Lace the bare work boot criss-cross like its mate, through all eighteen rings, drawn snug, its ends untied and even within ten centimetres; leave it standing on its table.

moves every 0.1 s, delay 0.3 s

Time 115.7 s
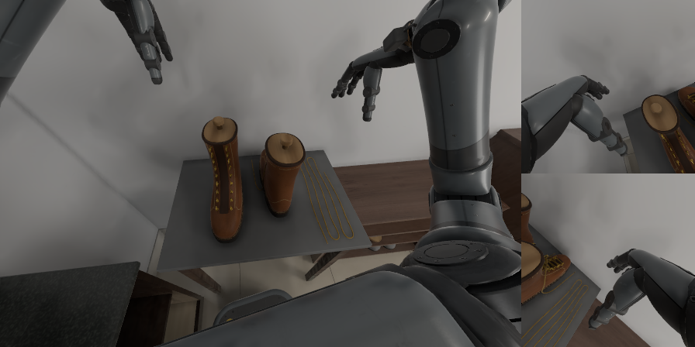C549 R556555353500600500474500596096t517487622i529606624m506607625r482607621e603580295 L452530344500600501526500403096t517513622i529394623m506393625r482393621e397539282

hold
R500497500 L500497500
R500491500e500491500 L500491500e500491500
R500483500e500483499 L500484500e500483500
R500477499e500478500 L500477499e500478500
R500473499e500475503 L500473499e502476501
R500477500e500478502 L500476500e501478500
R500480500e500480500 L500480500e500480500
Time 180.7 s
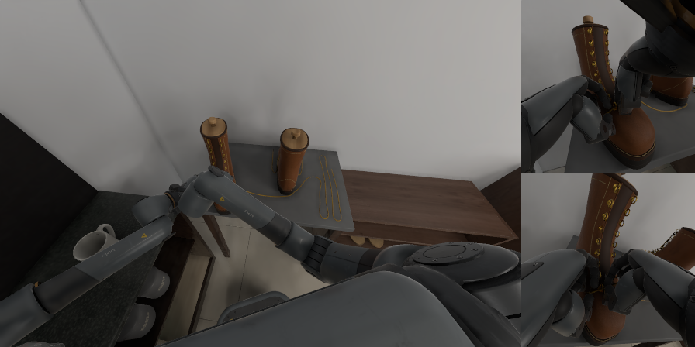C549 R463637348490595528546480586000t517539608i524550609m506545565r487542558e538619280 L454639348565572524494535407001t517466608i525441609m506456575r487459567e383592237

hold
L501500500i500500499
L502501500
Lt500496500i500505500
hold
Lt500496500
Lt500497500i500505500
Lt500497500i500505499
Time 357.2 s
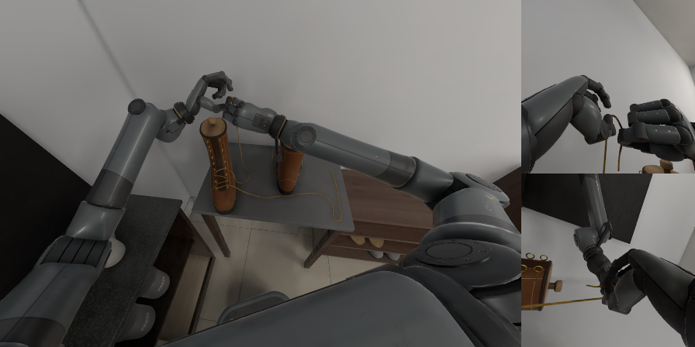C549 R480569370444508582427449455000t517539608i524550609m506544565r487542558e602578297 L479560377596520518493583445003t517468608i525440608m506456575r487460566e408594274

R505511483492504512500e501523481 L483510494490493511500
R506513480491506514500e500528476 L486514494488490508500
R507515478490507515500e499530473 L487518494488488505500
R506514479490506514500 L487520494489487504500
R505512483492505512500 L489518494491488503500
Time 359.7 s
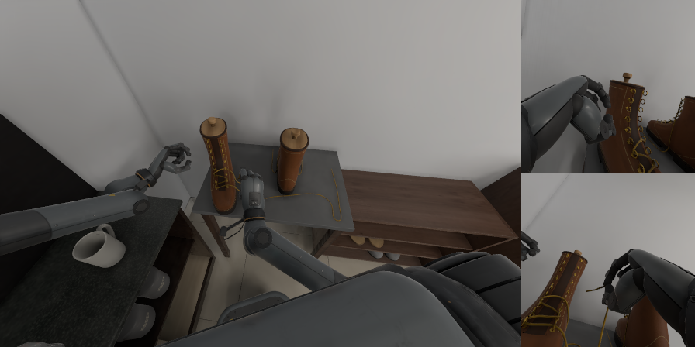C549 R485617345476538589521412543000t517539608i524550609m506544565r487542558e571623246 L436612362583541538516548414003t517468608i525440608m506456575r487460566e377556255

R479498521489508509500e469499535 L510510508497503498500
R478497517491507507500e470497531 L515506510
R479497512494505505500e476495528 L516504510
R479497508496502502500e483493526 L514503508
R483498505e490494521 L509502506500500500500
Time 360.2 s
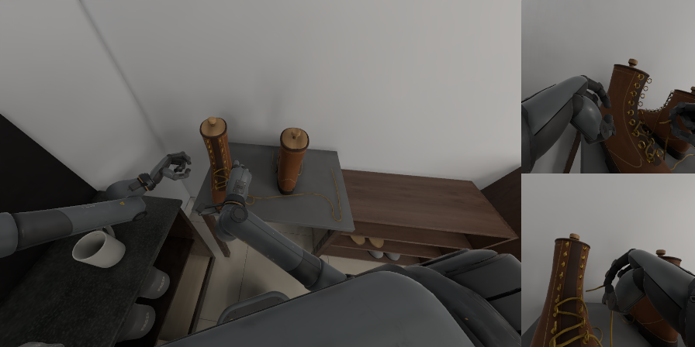C550 R476620356482552583546429554000t517540608i524549609m506544565r487542558e554625260 L435622362591537521506537407003t517468608i525440608m506456575r487460566e381561263

R490499502e495495516 L504501503
R495500500e499497509 L502500501
hold
hold
R501499501
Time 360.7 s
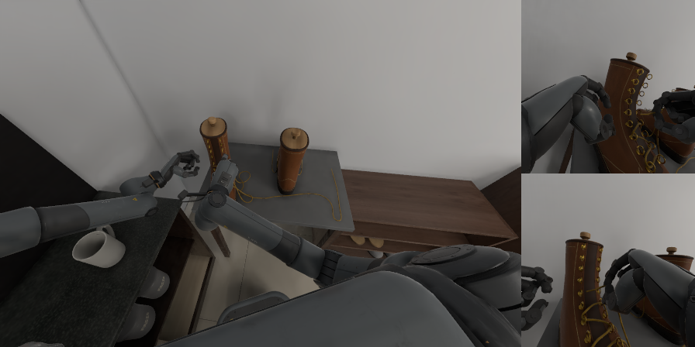C550 R467619360484557581551435556000t517540608i524549609m506544565r487542558e545622273 L441624366591536521506537407003t517468608i525440608m506456575r487460566e384563267

R502500502501499501500e505499505
R504501504503499501500e509498509
R505502507504499501500e510497511
R504503509503498501500e510496512
R502504508e507495512
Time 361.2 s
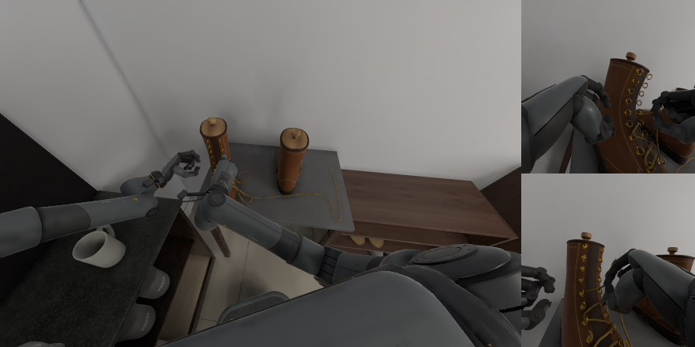C549 R467619360483556581551435556000t517540608i524549609m506544565r487542558e546622274 L441624366591536521506537407003t517468608i525440608m506456575r487460566e384563267

R499504507501499500500e503495512
R498503505e501496511
R499502503e501496509
R500501501e501497505
hold
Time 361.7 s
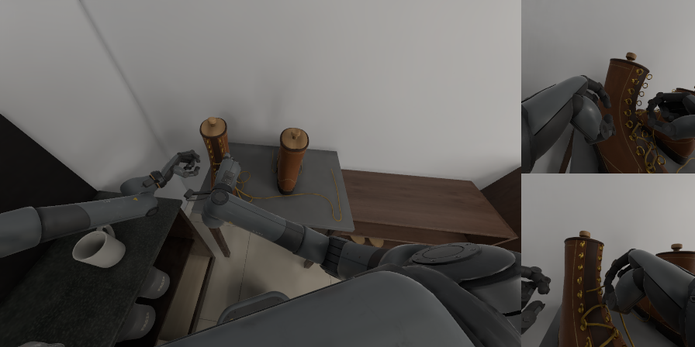C549 R468621365481552583550433554000t517540608i524549609m506544565r487542558e550620281 L441624366591536521506537407003t517468608i525440608m506456575r487460566e384563267

hold
L501500499503499500500
R499500501500501500500 L501500499506497501500
R498500502 L502499498510495502500
R498500502500501499500 L503498497513494502500
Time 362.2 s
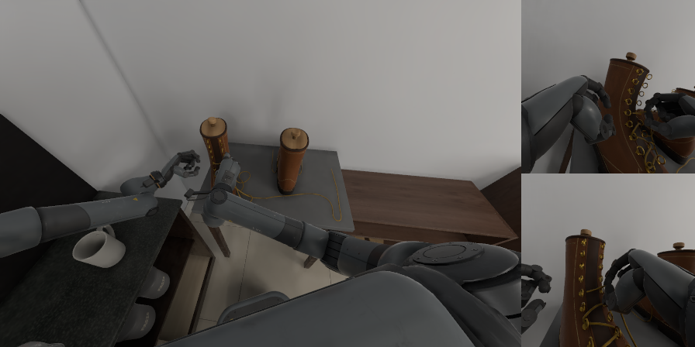C549 R468622365481552583550433554000t517540608i524549609m506544565r487542558e551618283 L441624366591536521506537407003t517468608i525440608m506456575r487460566e384563267

R497501501 L504499496516493502500
R496501501 L504499497517493502500
R496501501 L504499497516493502500
R496501501 L504499498515493502500e504513499
R496501501500499501500 L503499498512495501500e504510500
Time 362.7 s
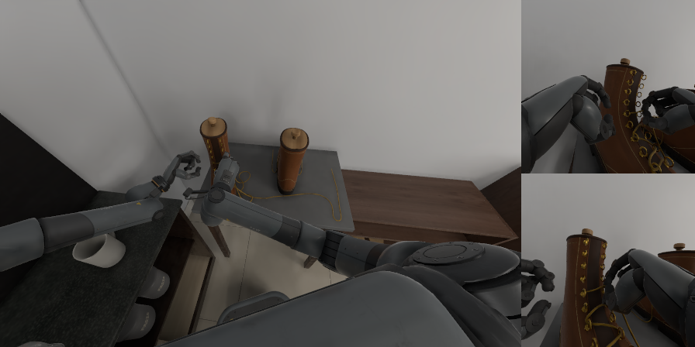C549 R467622366482552583550432553000t517540608i524549609m506544565r487542558e549618284 L442623366587533537513556418003t517468608i525440608m506456575r487460566e383570263

R495502502500497502500 L502499499507497501500
R495502503500495503500 L501500499503498501500
R495503503499495503500i500496498
R496503503499495503500t501504498i500497498m500500501r500500501
R496503502500495503500
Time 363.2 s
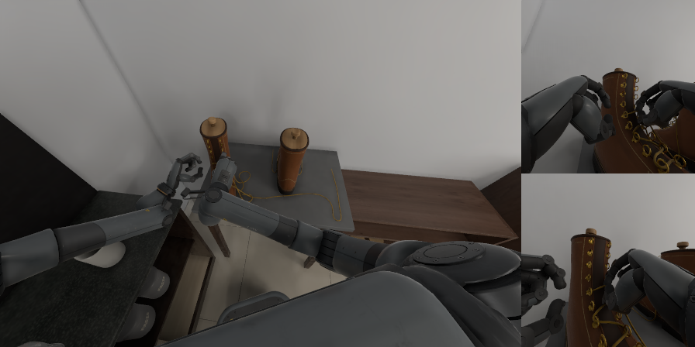C549 R464622367480552583550433554000t517540608i524549609m506544565r487542558e547618284 L444622365581525552519574435003t517468608i525440608m506456575r487460566e385576261

R497502501500496502500t501503498m500500502r500499502
R498501500m500500502
R499500500500499501500m500500502r500499502
Rm500500502
hold
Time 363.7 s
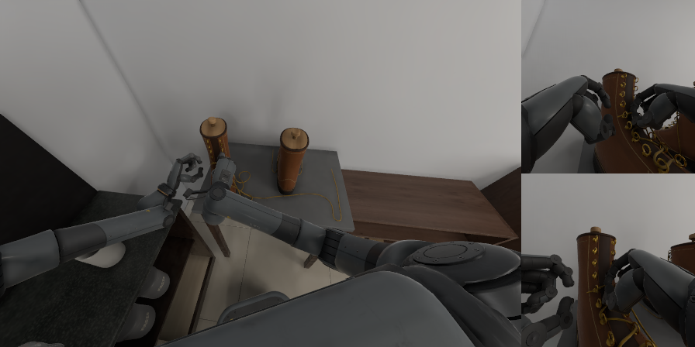C549 R461624368470551580549436559000t517540608i524549609m506544566r487542559e549618285 L444622365581525553519574436003t517468608i525440608m506456575r487460566e385576261

hold
L502499500502499502500t500499500i500501500
L503499500503497505500t501497499i500503499m500500497r500499498
L505499499504494508500t500499500i500501500m500500499r500499500
L507498499505492511500t500497499i500502499m500500498r500500499
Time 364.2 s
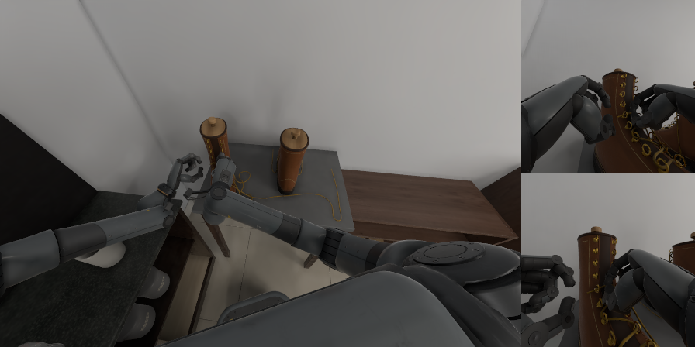C549 R461624368469551580549436560000t517539608i524549609m506544569r487541561e549618285 L444622365581525553519575436003t517468608i525440608m506456575r487460566e385576261

L509499499506491513500t499501500i500499501m500500502r500500501
L510499499507490514500
L509499500506491513500t500501501r500500501
L509501501505492511500e501502501
L508502504504495507500
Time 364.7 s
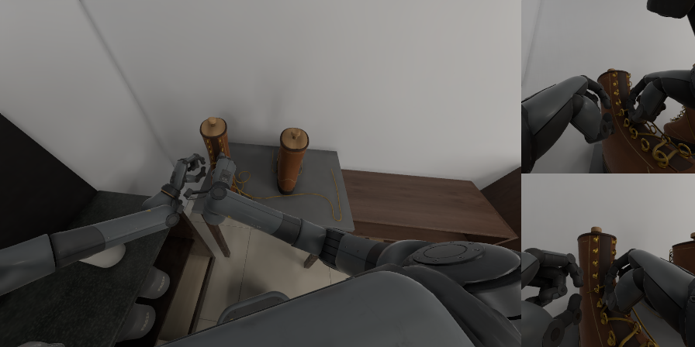C549 R461624368469551580549436559000t517539608i524549609m506544569r487541561e549618285 L447622365567533566512583446000t517466607i525442608m506456574r487459566e383577258

L507502507502497504500
L505502506
L504502504
L502501503
hold
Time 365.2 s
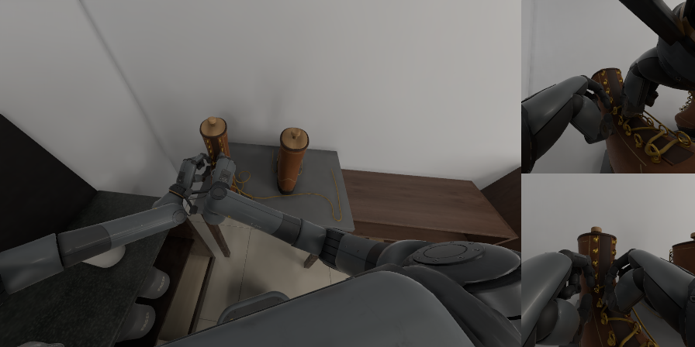C549 R461624368469551580549436560000t517539608i524549609m506544569r487541561e549618285 L451623368554537576505588453001t517466608i525441609m506456575r487459567e384579259

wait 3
Lt500497500i500503500
Lt500495500i500505500
Lt500495500
Lt500496500i500505500
Lt500496500i500505500
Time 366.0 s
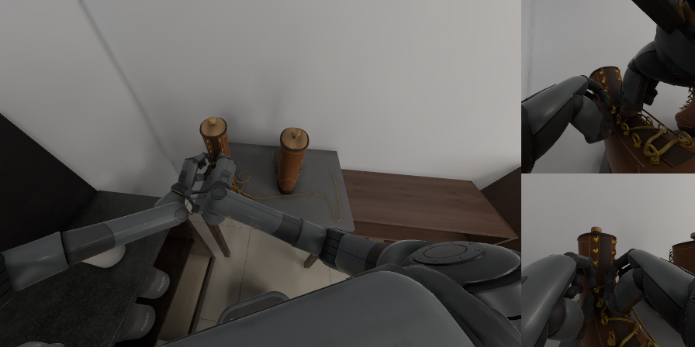C549 R461624368469551580549436560000t517539608i524549609m506544569r487541561e549618285 L451623369554537576505588453000t517465608i525442609m506456575r487459567e385580260

Lt500496500i500505500
Lt500495499i500505498
Lt500495499i500506498
Lt500498499i500502499
Lt501496497i500504497m500500499r500500499
Lt502495497i500505496m500500497r500500497
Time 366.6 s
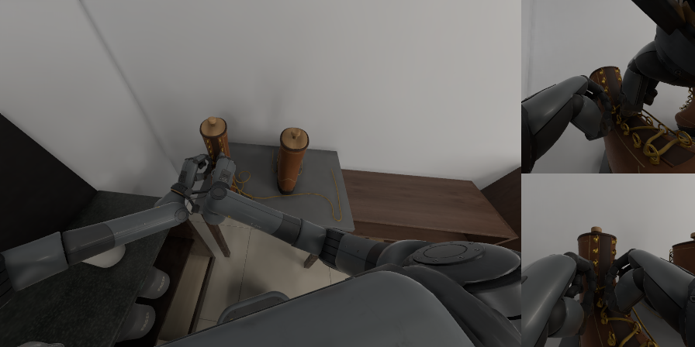C549 R461624368469551580549436560000t517539608i524549609m506544569r487541561e549618285 L451623369554537576505588453000t517460609i524448610m506456575r487459567e385580260

Lt502496497i500504497
Lt501496498m500500497r500500497
Lm500500497r500500497
L499500499m500500497
hold
L497500498i500505497m500500498r500499499
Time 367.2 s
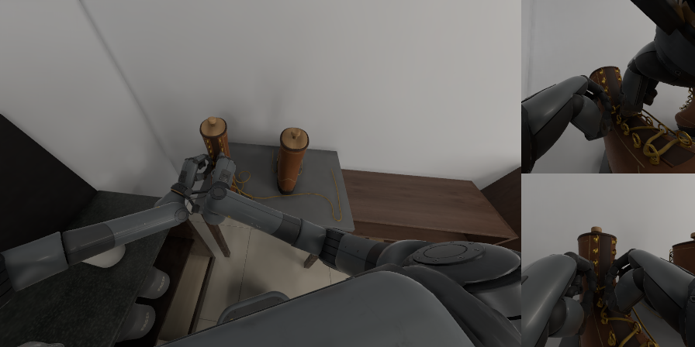C549 R461624368469551580549436559000t517539608i524549609m506544569r487541561e549618285 L451623369554537576505588453000t516460608i524448610m506456572r487459563e385580260

L496500498
R501499500 L496500498t502495498
Lt502495497m500500498r500500499
Lt502494497i500506496r500500498
Rt501505498m500500499 L497501500m500499498
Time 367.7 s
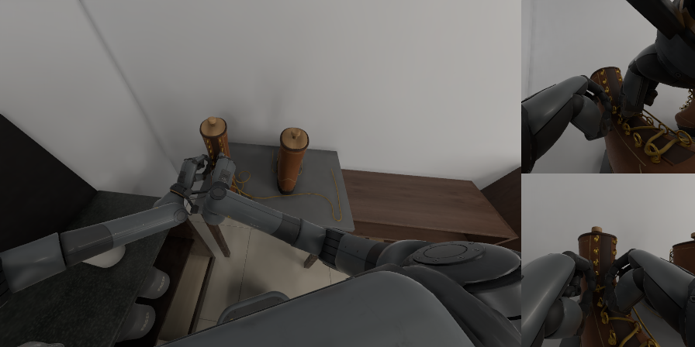C549 R461624368469551580549436560000t517539608i524549609m506544569r487541561e549618285 L451623368554537576505588453000t516460608i524448610m506456568r487459561e385579259

Ri500497498r500501499 Lm500499498r500499498
Rt501506498m500500498r500501498
Rm500500498
hold
R500500500r500500499
Rm500501499
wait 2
R500500500
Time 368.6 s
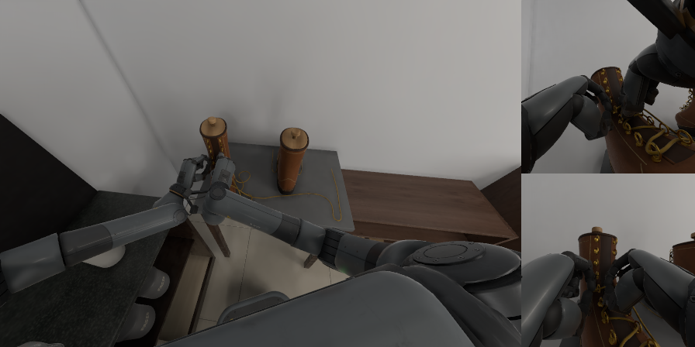C549 R461624368469551580549436560000t517539608i524549609m506544566r487542559e549618285 L450623368554537576505588453000t516459609i524448610m506455565r487458558e385579259

hold
Ri500496497
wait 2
Rt501504498i500498498m500499501
Rt501500499i500503499m500499504r500499504
Rt501496499i501508500m500499508r500498507
Rt501495499i501508500m500499508r500498507
Rt502495499i501507500m500500506r500500505
Rt501496500i500506501
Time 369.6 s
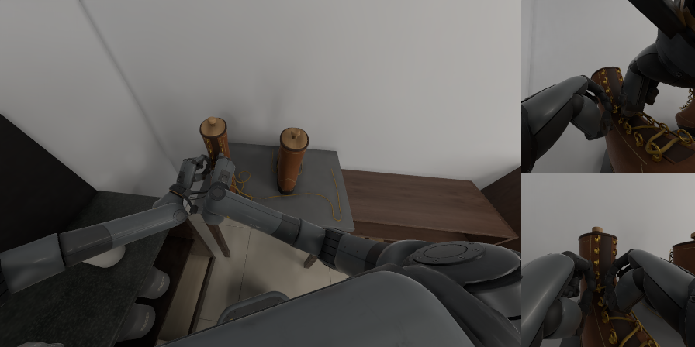C549 R460624368469551580549436560000t516539608i524550609m506544567r487542559e549618285 L450623368554537576505588453000t516459609i524448610m506455565r487458558e385579259

hold
Ri500504501
hold
R502499502t500499501
R503497500
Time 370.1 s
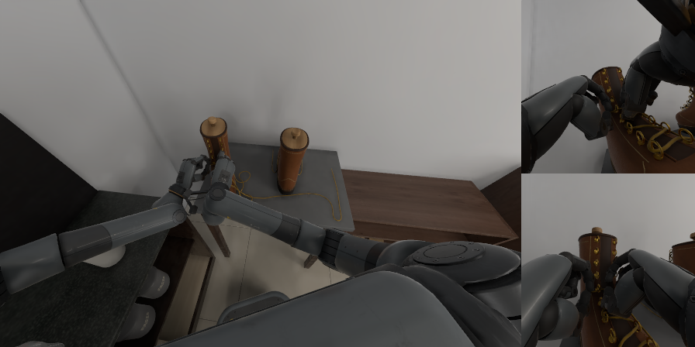C549 R461624368469551580549436559001t517534607i525558608m506544575r487540567e549618285 L450623368554537576505588453000t516459608i524448610m506455565r487458558e385579259

R503496497t500502500i500501500m500500499 L500500500
R506495492i500499500 L498499499
R510494488t500501500i500499500 L495498497
R517496487t500499500i500500501m500500501 L490496495
R524499489t500498500i500501500m500500501 L486495494
R525502492i500501500 L486496495
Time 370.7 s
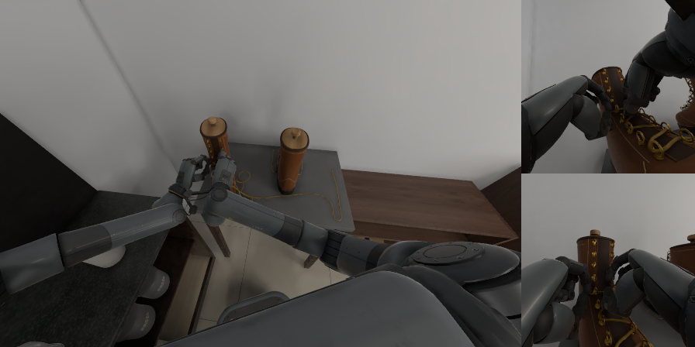C550 R462622366469551580549436559001t517534607i525560609m506544574r487541567e551618283 L449623368554537576505588453000t516459608i524448610m506455565r487458558e385579259

R522503495 L488497496
R516503497 L492498497
R508502499 L495499499
R503501499
hold
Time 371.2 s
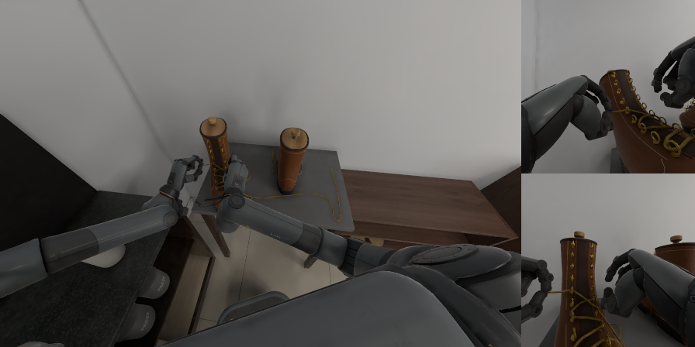C549 R473622360469551580549436560003t517533607i525560609m506544575r487541567e562620278 L443621365554537576505588453000t516459608i524448610m506455565r487458558e381576255

R500500500
hold
hold
R499498500500499501500 L500498499501500501500
R498495500501498503500 L499496499
R496490500502496507500e504497504 L498491500503501503500
